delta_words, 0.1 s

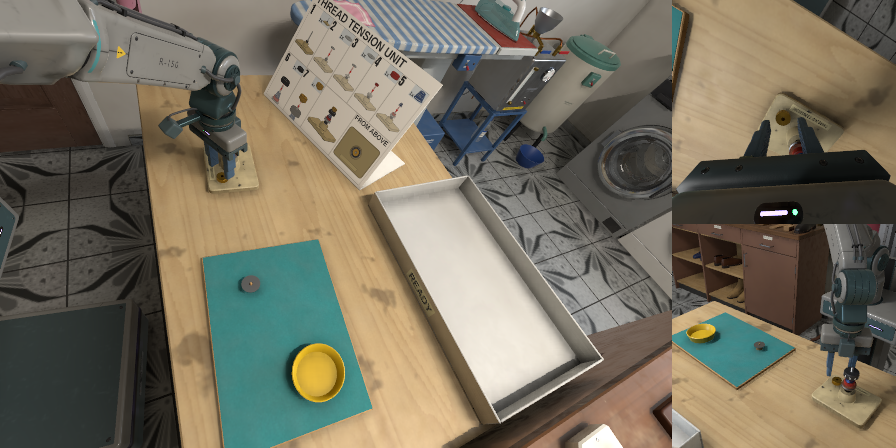R -126 539 485, 1 100 -1, -79 1 61, 38. Camera 598, 19 81 56, 97 -23 0

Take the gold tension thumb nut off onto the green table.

R down 8 near 1
